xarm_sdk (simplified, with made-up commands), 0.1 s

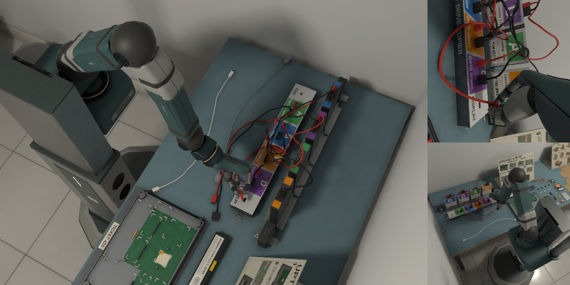R 28 -511 83, -44 -35 -83, 53 -84 7, 0, tips 15 38 124, 16 57 125, 7 46 63. Base. Camera -406 -781 1431, 35 28 -89, 49 -87 -7
arm.set_servo_cartesian([28.0, -510.7, 82.7, 175.3, 33.6, 29.8])
arm.set_gripper_position(0)
arm.move_thumb(14.8, 38.5, 124.2)
arm.move_index(16.0, 56.7, 125.3)
arm.move_middle(6.7, 45.6, 63.1)
base.move(0.0, 0.0, 0.0)

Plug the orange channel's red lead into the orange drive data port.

arm.set_servo_cartesian([28.1, -511.5, 82.8, 175.9, 29.4, 27.1])
arm.move_thumb(15.5, 47.8, 121.1)
arm.move_index(17.5, 47.4, 121.9)
arm.move_middle(6.6, 45.6, 63.1)
base.move(-0.1, 0.0, 0.0)
